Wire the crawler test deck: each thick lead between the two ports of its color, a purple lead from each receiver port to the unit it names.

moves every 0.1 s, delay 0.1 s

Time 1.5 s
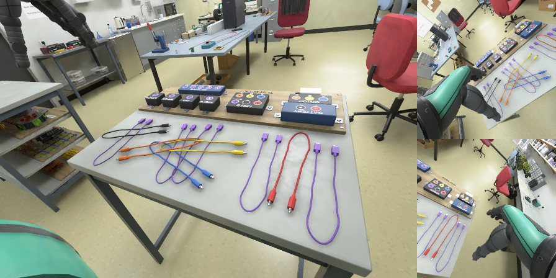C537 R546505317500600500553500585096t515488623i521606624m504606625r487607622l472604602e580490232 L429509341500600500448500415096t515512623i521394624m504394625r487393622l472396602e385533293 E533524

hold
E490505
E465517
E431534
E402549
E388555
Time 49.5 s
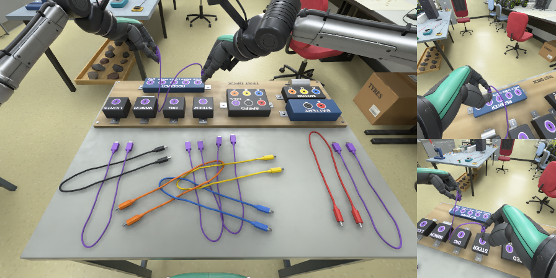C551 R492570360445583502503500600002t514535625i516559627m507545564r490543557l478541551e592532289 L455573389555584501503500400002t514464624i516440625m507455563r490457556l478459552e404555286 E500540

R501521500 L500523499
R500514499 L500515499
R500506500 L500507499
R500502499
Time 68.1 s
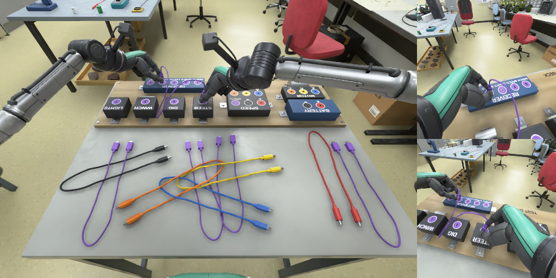C551 R491586360445583502507502600000t520537624i516559627m507545563r490543556l478541551e590538291 L454590390558581508508505400000t519460622i515438626m507455562r490457556l478459551e401563282 E500540

R498513501
R498511502t499526488i504470486
Rt504526489i505469485
R500510501t504526489
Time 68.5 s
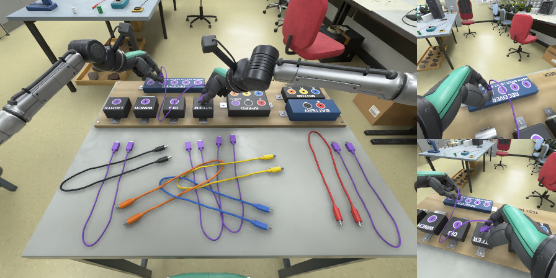C551 R490587360445583502507502600000t514537624i517559627m507545563r490543556l478541551e589538291 L454590390558581508508505400000t519460622i515438626m507455562r490457556l478459551e401563282 E500540

hold
hold
hold
hold
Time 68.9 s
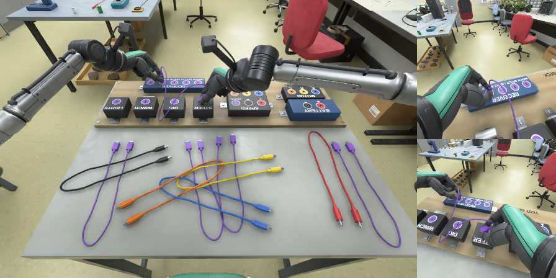C551 R490587360445583502507502600000t515536624i516559627m507545563r490543556l478541551e589538291 L454590390558581508508505400000t519460622i515438626m507455562r490457556l478459551e401563282 E500540

hold
R500507500 L501509500t499483493i504524490
R500504500t503521492i504475489m500500502r500500501l500500501e499496501 L501505500t500493498i502510497
R500502500t501508497i501490495m500498504r500499502l501499503 L501502500t500501500i500499500
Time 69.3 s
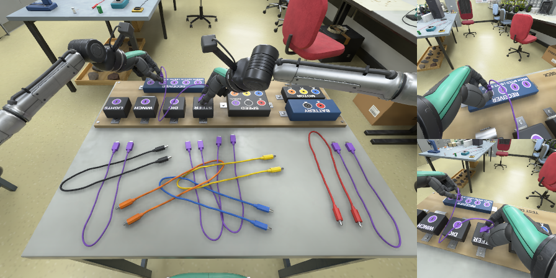C551 R490587360445583502507502600000t514536624i516559627m507545563r490543556l478541551e589538291 L454590390558581508508504400000t518461622i515438626m507455562r490457556l478459551e401562282 E500540

R500500500t501496500i499503499m500499509r500498505l501498507 L501501500t500501500
R500499500t501494500i499505499m500499506r500498508l500499504 L501500500t500502500i500499500
R500499500500500499500t500494500i499506499m500500505 L501499500499500501500i500499500
R499496500500500492500m499500504r500499505l500500502 L503496500498500509500
